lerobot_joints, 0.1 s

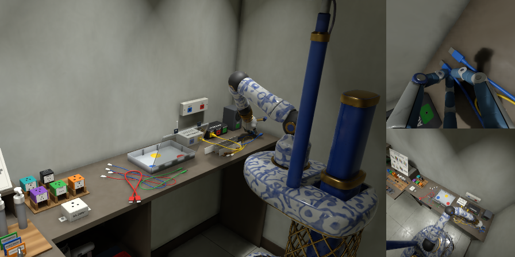R joints -8 66 -46 93 18 10 -129, 559 -357 814, 17 -64 -75, -19 73 -66, 5, tips 0 -13 147, 11 3 145, -6 1 147. Torso joints 533. Base. Camera -658 1169 1556, 71 -61 -36, -64 -77 5
{"j1.pos": -8.0, "j2.pos": 66.4, "j3.pos": -45.7, "j4.pos": 93.4, "j5.pos": 17.8, "j6.pos": 10.4, "j7.pos": -128.7, "grip.pos": 3, "thumb_x.pos": 0.0, "thumb_y.pos": -13.3, "thumb_z.pos": 146.8, "index_x.pos": 11.3, "index_y.pos": 2.9, "index_z.pos": 145.4, "middle_x.pos": -6.1, "middle_y.pos": 1.2, "middle_z.pos": 146.5, "t1.pos": 532.8, "forward.pos": 0.0, "left.pos": 0.0, "turn_left.pos": 0.0}

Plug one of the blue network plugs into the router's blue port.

{"j1.pos": -8.1, "j2.pos": 65.4, "j3.pos": -45.9, "j4.pos": 93.8, "j5.pos": 17.3, "j6.pos": 11.0, "j7.pos": -128.9, "grip.pos": 2, "thumb_x.pos": 0.0, "thumb_y.pos": -12.6, "thumb_z.pos": 146.0, "index_x.pos": 11.8, "index_y.pos": 6.4, "index_z.pos": 146.4, "middle_x.pos": -1.9, "middle_y.pos": 0.9, "middle_z.pos": 147.0, "t1.pos": 532.8, "forward.pos": 0.1, "left.pos": 0.0, "turn_left.pos": 0.0}
